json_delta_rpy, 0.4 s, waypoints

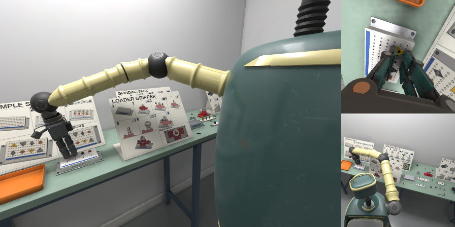R 773 267 933, -5 -17 -98, 97 -24 -1, 18. Base. Camera 35 418 1276, 64 -72 -28, -75 -66 -2

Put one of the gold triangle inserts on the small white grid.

{"arm": {"position": {"x": -0.4, "y": -0.4, "z": -3.6}, "grip": 0.12}, "base": {"forward": -0.1, "left": 0.0, "turn_left": 0.0}}
